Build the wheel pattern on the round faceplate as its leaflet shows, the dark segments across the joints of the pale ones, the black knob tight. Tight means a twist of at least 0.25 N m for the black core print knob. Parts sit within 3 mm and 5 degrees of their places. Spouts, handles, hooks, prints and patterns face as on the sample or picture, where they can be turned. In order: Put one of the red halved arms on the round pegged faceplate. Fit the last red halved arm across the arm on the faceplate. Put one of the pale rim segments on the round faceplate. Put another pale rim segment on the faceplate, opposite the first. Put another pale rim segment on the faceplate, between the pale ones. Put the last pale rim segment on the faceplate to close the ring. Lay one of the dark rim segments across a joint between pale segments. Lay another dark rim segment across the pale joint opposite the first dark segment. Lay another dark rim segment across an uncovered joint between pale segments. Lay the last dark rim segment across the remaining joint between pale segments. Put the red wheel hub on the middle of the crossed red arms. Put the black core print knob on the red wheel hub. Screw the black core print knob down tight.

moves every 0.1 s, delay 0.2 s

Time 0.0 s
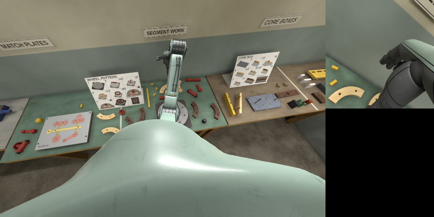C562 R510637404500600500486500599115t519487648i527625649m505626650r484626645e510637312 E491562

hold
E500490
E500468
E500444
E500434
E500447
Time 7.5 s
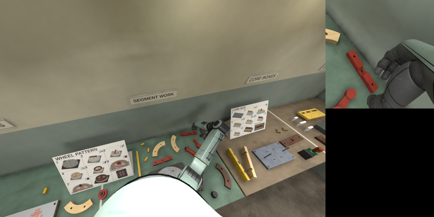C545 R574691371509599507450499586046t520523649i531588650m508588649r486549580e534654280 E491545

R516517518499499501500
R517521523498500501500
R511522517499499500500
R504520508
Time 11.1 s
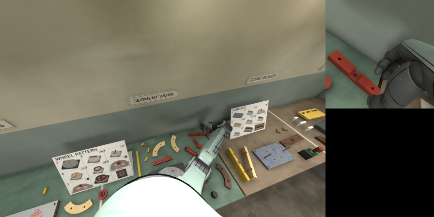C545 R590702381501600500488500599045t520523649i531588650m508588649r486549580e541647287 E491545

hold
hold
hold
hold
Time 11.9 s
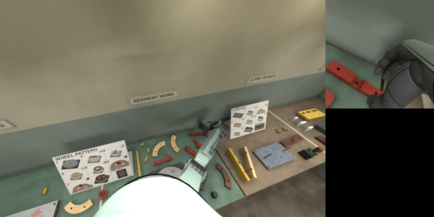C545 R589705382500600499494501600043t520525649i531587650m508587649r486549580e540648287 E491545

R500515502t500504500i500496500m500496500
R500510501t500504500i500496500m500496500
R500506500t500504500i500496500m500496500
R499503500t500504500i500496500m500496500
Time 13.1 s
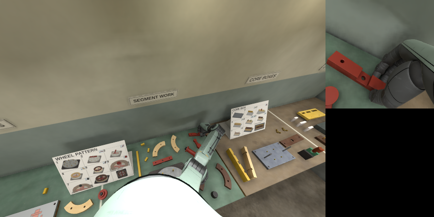C545 R589714382500600500495500600022t519534649i531575650m508575650r486549580e540648288 E491545

R500491500i499491498m500491497r500500497
R500481500500498500500i498490497r500500497
R498473499500497500500t501517495r500500497
R492462497500495500500m499491496r500501497
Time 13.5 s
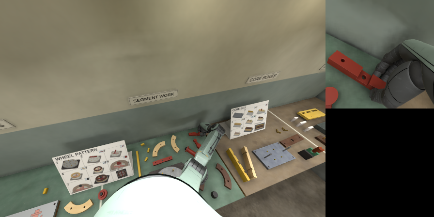C545 R589711382500600500494501600020t520537648i531576650m508576650r486549575e540648287 E491545

R484458493500493501500r500501497
R472465489500492501500
R460477484499491500500m500492497r500501497
R454487481499492500500
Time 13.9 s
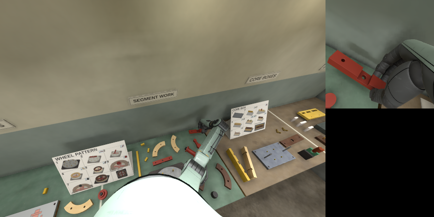C545 R584694380500600501486500599020t520536648i530575650m508575649r486550571e537650285 E491545

R452493480499492501500
R451496480499491501500r500501498
R452497480499492501500
R452497480499492501500
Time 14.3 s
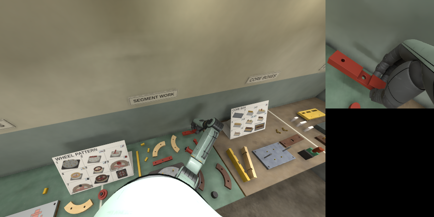C545 R564689372501600500473500596020t520536648i530575650m508575650r486550569e526658277 E491545

R451496480499491501500
R451496480499492501500
R451496480499492501500
R451496479499491501500
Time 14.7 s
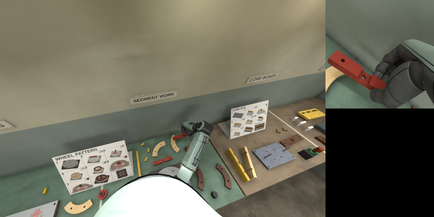C545 R543687363501600500462500592020t520536648i530575650m508575650r486551568e516663268 E491545

R451496480499491501500
R451496480500492501500
R451496480500492501500
R452496480499492501500
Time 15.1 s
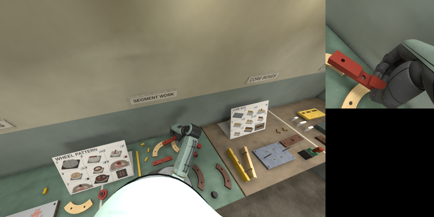C545 R521685355501600500450501587020t520536648i530575650m508575650r486551568e507666260 E491545

R454496481499492501500
R463497485499494501500
R475498489499496501500
R487500495
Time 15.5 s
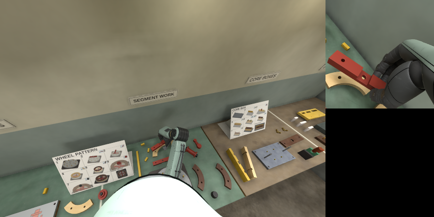C545 R499683346502600500440501580020t520536648i530575650m508575650r486551567e502668252 E491545

R496500499500499501500
hold
hold
B500500498
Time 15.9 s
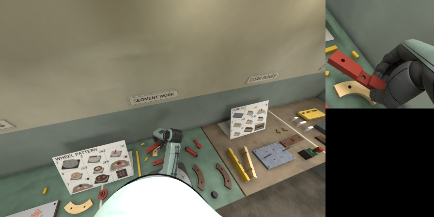C545 R495683344501600499438501579020t520536648i530575650m508575650r486551567e502668251 E491545

B498500492
B496500483
B493500473
R502499499 B491500465
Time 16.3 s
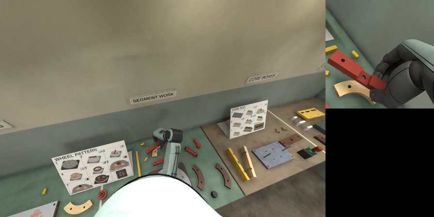C545 R496683344501600499438501579020t520536648i530575650m508575650r486551567e502668251 E491545

B490500457
B488501451
B487501446
R500500500 B486501442
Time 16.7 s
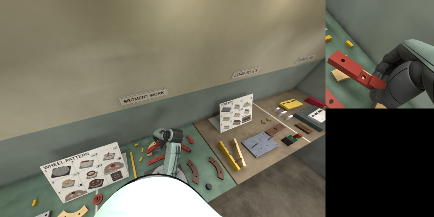C545 R496682344501600499438501579020t520536648i530575650m508575650r486551567e503668251 E491545

B485501438
B484501436
B484501436
Rt500517495i500491497m499491496 B484501437
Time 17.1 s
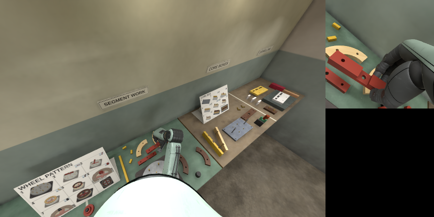C545 R496683344501600499438501579020t520536648i530575650m508575650r486551567e502668251 E491545

R500500500 B485501438
B485501441
B486501446
B488501452
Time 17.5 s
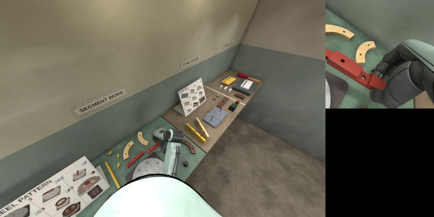C545 R496683344501600499438501579020t519536648i531575650m508575649r486551567e503668251 E491545

B490501458
B491500465
B493500473
R499500500 B496500482
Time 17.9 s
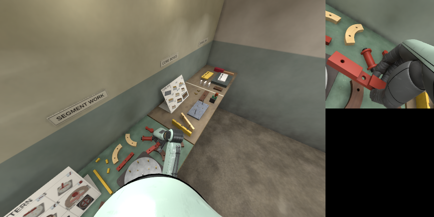C545 R496683344501600499438501579020t519536648i531575650m508575649r486551567e502668251 E491545

B498500490
B497500501
R499500500 B491500513
B481500528
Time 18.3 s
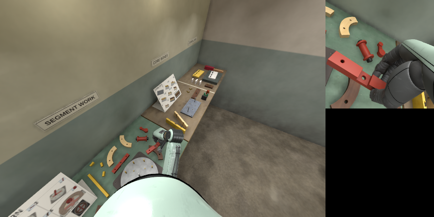C545 R496683344501600499438501579020t519536648i531575650m508575649r486551567e502668251 E491545

R499498497 B472499540
R499498497t502517495 B466499550
R499499498 B462498554
B461498555
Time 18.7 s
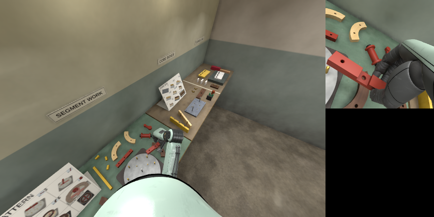C545 R495683344501600499438501579020t519536648i531575650m508575649r486551567e502668251 E491545

B463498552
B468499545
B475499535
B483500524
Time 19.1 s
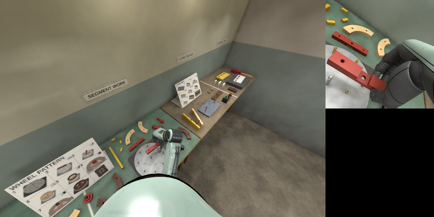C545 R495683344501600499438501579020t519536648i531575650m508575649r486551567e502668250 E491545

R501501502 B493500511
hold
hold
hold
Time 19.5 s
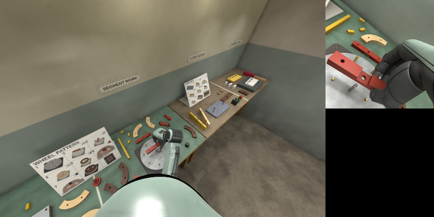C545 R495682344501600500438501579020t519536648i531575650m508575649r486551567e502668252 E491545

hold
hold
hold
hold
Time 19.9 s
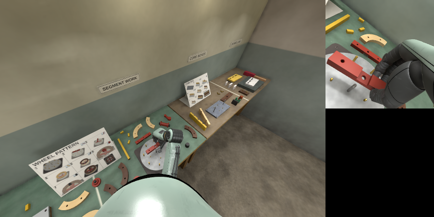C545 R495683344501600499438501579020t519536648i531575650m508575649r486551567e502668251 E491545

R501505500
R502510498
R502512497
R501512499
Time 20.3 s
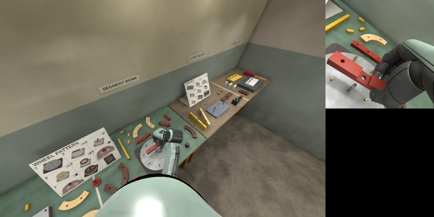C545 R496684344501600499438501579020t519536648i531575650m508575649r486551567e502668249 E491545

R500508500501500500500
hold
hold
hold
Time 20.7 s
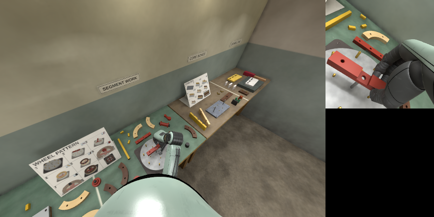C545 R496688343501600500438501579020t519536648i531575650m508575649r486551567e501668247 E491545

R500503499500501501500
R500506498500501502500
R500508499500501502500
R500508500
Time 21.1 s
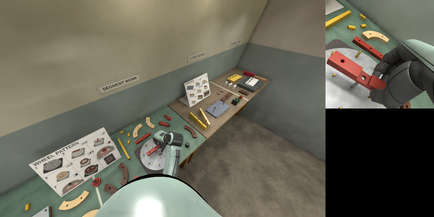C545 R496690343499600500439499579020t519536648i531575650m508575649r486551567e501668246 E491545

R500510500
R500513500
R500515500
R500516500
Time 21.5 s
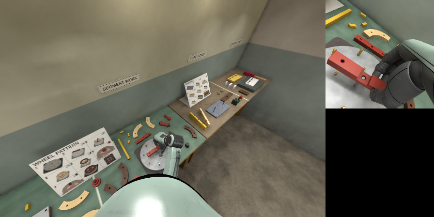C545 R496694343498600500440499580020t519536648i531575650m508575649r486551567e500668244 E491545

R500515499
R500513499
R500511500
R500510500t502517496i498490497
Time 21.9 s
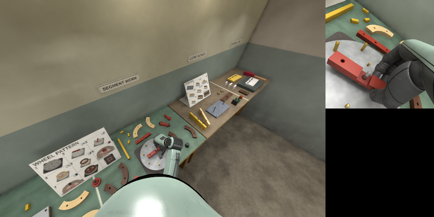C545 R496701343498600500439499580020t519536648i531575650m508575649r486551567e500668242 E491545

R500510500
R500511500
R500507499
Rt502519494i499492497m500493497
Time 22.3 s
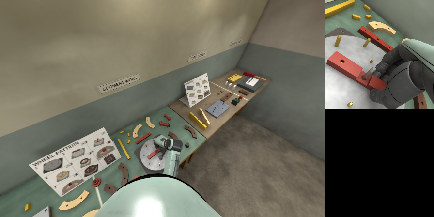C545 R496705343498600500440499580020t519536649i531574650m507575649r486551567e500668241 E491545

hold
hold
R499504500t501509498i499495499m500496499
R499502500t500499500i500499500m500499500
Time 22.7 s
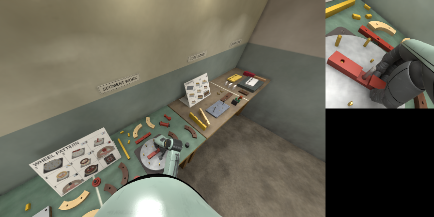C545 R496705343499600500440500580020t519536648i531575650m508576649r486551567e499668242 E491545

R499501500i499500500m499500500
R500498499t500499500i500501500m500500499
R500493499t500499501m500501500
R500487500t500499500i500501500m500501500
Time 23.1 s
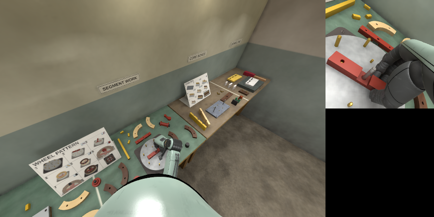C545 R496705343499600500439499580023t519534649i531576650m507576650r486551567e500668241 E491545

R499478501t500495500i500505500m500505500r500500501
R496473505t500493500i500508500m500509500r500498506
R487479516500499499500t500491500i500510500m500511500r500499506
R477489527m500507500r500499506
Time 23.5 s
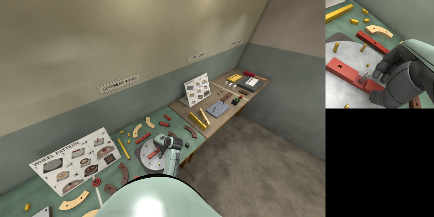C545 R495695345499600500439499580035t519529649i531582650m508583649r486550571e500668244 E491545

R472498533499499500500r500499506
R471503535r500499506
R471504535501499500500r500499504
R471504534501499500500
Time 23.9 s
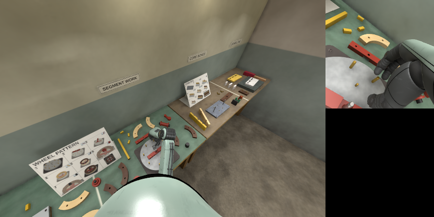C545 R482694359500600499438501579045t519524649i531588650m508588649r486549578e501667257 E491545

R471505534501499500500r500500501
R472505534501499500500
R477504527
R485503518
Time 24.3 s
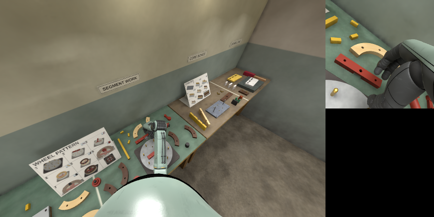C545 R471696373500600499437501577045t519524649i531588650m508588649r486549580e498664271 E491545

R493501508
hold
hold
R501501500
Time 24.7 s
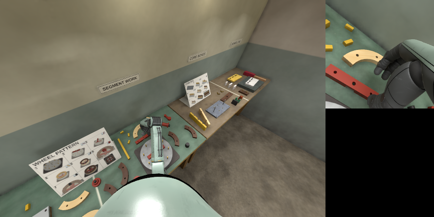C545 R467696377500600500437500577045t519524649i531588650m508588649r486549580e497663275 E491545

R500500501
R500496500e500495501
R500489500e500489500
R500486500e500486500
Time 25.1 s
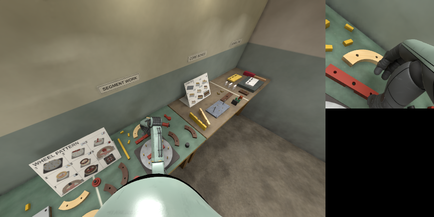C545 R467696377500600500437500577045t519524649i531588650m508588649r486549580e497663275 E491545

R500490500e500489500
hold
hold
hold
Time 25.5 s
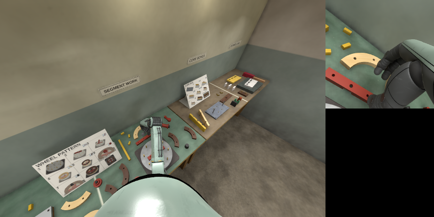C545 R467697378500600500437500577045t519524649i531588650m508588649r486549580e497663275 E491545

hold
R501510499
R501520500500499500500
R501523500
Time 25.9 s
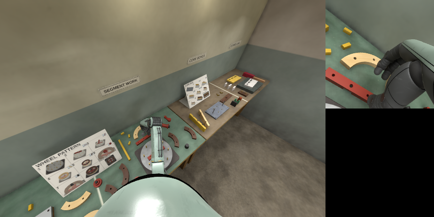C545 R467700377500600500437500577045t519524649i531588650m508588649r486549580e497663274 E491545

R500521500
R500513500
hold
hold
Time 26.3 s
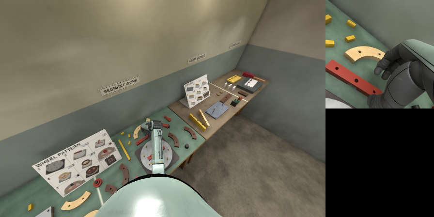C545 R467707378500600500436500577045t519524649i531588650m508588649r486549580e497663273 E491545

hold
R499509501t500502500i500498500m500499500
R498519502t500506500i500495500m500496500
R498522502
R499520501t500505500i500495500m500496500
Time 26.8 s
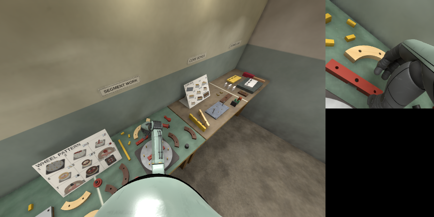C545 R467711378500600500436500577042t519526649i531586650m508587649r486549580e497663273 E491545

R499515501t500504500i500495500m501496500
R499510501t500504500i500495500m501496500
R500505500t500504500i500495500m500496500
R500503500t500505500i500495500m500496500
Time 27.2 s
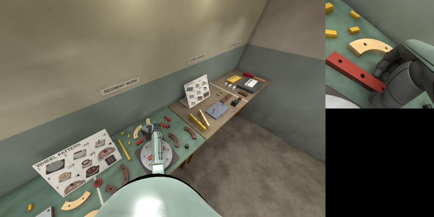C545 R467718378500600499436500577031t519531649i531580650m508582649r486549580e497663273 E491545

Rt500505500i500495500m500496500
Rt500505500i500495500m500496500
Rt500501500i500499500m500496501
Rm500496500
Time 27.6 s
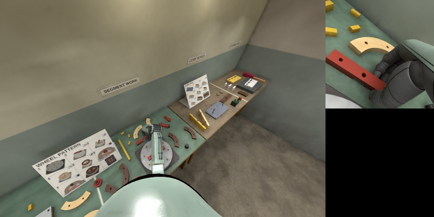C545 R467719379500600500436500577024t519534649i531576650m508578650r486549580e497663273 E491545

R500501500t500504499i499497499m499500500
R500497500t501512497i499493498m500498498r500500499
R500491500500501500500t502520495i498490497m500494497r500500496
R500485500501504500500t502524493i498488496m500491496
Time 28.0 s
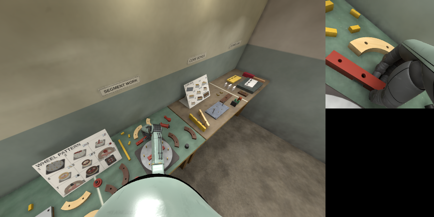C545 R467718379500600500436500577022t519534649i531575650m508576650r486549580e497663273 E491545

R500481499500508500500r500500496
R501476498500513500500m499490496r500500497
R502471498500517500500t503521493r500500497
R503470496500518500500r500501497
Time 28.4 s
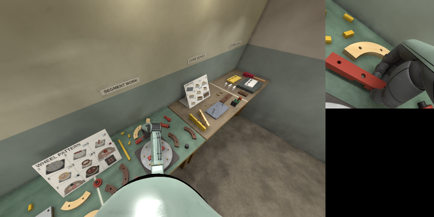C545 R467708378500600500449500586020t519536649i531574650m508576649r486549574e496664271 E491545

R504472492500519500500r500501497
R508477486499519500500
R511482481499519500500r500501497
R514489477500519499500
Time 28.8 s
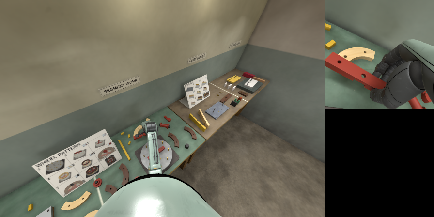C545 R469697374499600500473500596020t519536649i531574650m508576649r486550571e495665265 E491545

R515494475500518499500
R515496474499518500500r500501498
R515496474499519500500
R515496474499519499500
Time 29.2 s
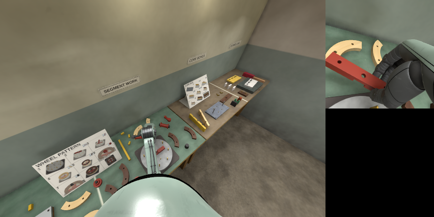C545 R475694364499600501502499600020t519536649i531574650m508576649r486551569e497667255 E491545

R516496474499519499500
R515496474499518500500
R515496474499518500500
R516496474499519499500
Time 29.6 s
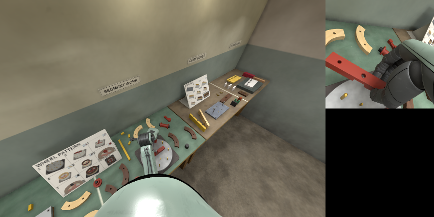C545 R483691351499600501534500594020t519536649i531574650m508576649r486551568e498668245 E491545

R516496474499519499500
R515496474499519500500
R515497474499519500500
R515501475499518499500
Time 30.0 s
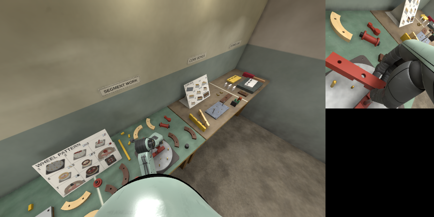C545 R490689339499600501560500580020t519536649i531574650m508576649r486551568e500668238 E491545

R513506477499517499500
R508510485499514500500
R504512493499510500500
R501508499499505499500
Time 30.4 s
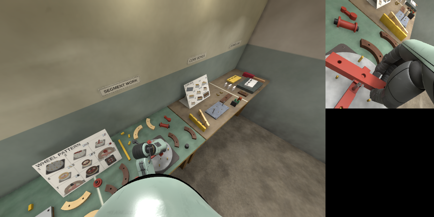C545 R495691331499600501577500564020t519536649i531574650m508576649r486551568e502668234 E491545

hold
hold
hold
R502504498501502502500
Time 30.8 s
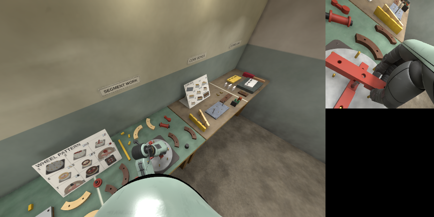C545 R495693331500600500579499561020t519536649i531574650m508576649r486551568e502668234 E491545

R502508497503504503500
R501508498
R500508499
R500511500501500500500
